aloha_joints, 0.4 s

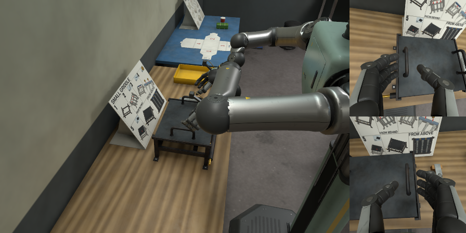R joints 38 63 -45 131 -72 -52 -138, 530 -271 229, 66 0 -75, 1 -100 1, 40, tips 0 -30 145, 23 28 146, 0 28 146, -23 28 146. L joints 87 18 -97 118 -80 -46 -84, 529 -10 241, 62 -16 -77, -9 -99 13, 39, tips 0 30 145, 23 -27 147, 0 -27 147, -23 -27 147. Torso joints 814. Base. Camera 392 841 933, 18 -76 -62, -97 -23 -1
[1.527, 0.311, -1.693, 2.060, -1.400, -0.797, -1.470, 0.31, 0.000, 0.030, 0.145, 0.023, -0.027, 0.147, 0.000, -0.027, 0.147, -0.023, -0.027, 0.147, 0.671, 1.092, -0.784, 2.295, -1.251, -0.906, -2.402, 0.32, 0.000, -0.030, 0.145, 0.023, 0.028, 0.146, 0.000, 0.028, 0.146, -0.023, 0.028, 0.146, 0.814, 0.000, 0.000, 0.000]

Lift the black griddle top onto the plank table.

[1.614, 0.150, -1.843, 1.984, -1.424, -0.791, -1.402, 0.32, 0.000, 0.029, 0.145, 0.023, -0.028, 0.147, 0.000, -0.028, 0.147, -0.023, -0.028, 0.147, 0.681, 1.092, -0.800, 2.294, -1.244, -0.909, -2.400, 0.32, 0.000, -0.030, 0.145, 0.023, 0.028, 0.147, 0.000, 0.028, 0.147, -0.023, 0.028, 0.147, 0.815, 0.000, 0.000, 0.000]
